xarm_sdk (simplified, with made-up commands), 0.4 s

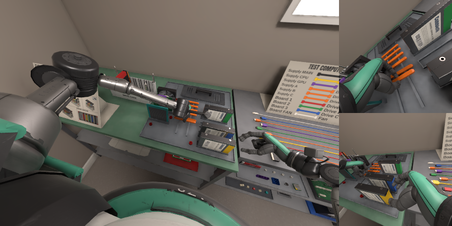R 372 -217 107, 0 75 -66, 100 0 0, 36, tips 15 21 124, 24 72 126, 6 72 126, -10 41 66, -21 39 59. L 479 51 47, -1 0 -100, -100 0 1, 0, tips 15 -35 124, 16 -57 125, 6 -44 72, -10 -40 63, -21 -39 57. Base. Head 17 49. Camera 88 22 562, 61 19 -77, 28 -96 -1
right.set_servo_cartesian([371.9, -217.1, 107.0, -179.9, -48.5, 90.2])
right.set_gripper_position(315)
right.move_thumb(14.9, 21.3, 124.2)
right.move_index(24.0, 71.9, 125.5)
right.move_middle(5.9, 71.8, 125.6)
right.move_ring(-9.7, 40.6, 65.7)
right.move_little(-21.1, 39.0, 59.3)
left.set_servo_cartesian([479.0, 50.7, 46.6, 179.6, 0.2, -90.1])
left.set_gripper_position(4)
left.move_thumb(14.9, -35.1, 123.6)
left.move_index(16.2, -57.3, 124.5)
left.move_middle(6.2, -43.8, 71.9)
left.move_ring(-9.7, -39.9, 63.1)
left.move_little(-21.0, -39.5, 56.6)
base.move(0.0, 0.0, 0.0)
head.move(16.5, 48.7)

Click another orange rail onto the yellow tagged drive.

right.set_servo_cartesian([371.8, -217.2, 107.0, -180.0, -48.5, 90.2])
right.move_thumb(15.0, 21.3, 124.2)
right.move_index(24.0, 72.0, 125.5)
right.move_middle(5.9, 71.9, 125.6)
right.move_ring(-9.7, 40.5, 65.6)
right.move_little(-21.0, 39.6, 58.5)
left.set_servo_cartesian([477.5, 51.9, 129.1, 179.5, 0.3, -90.1])
left.set_gripper_position(0)
left.move_thumb(15.8, -44.7, 120.4)
left.move_index(17.3, -47.4, 121.6)
left.move_middle(6.2, -43.9, 66.9)
left.move_ring(-9.7, -39.9, 59.6)
left.move_little(-20.8, -39.9, 53.4)
base.move(-0.1, -0.2, 0.0)
head.move(16.5, 48.5)
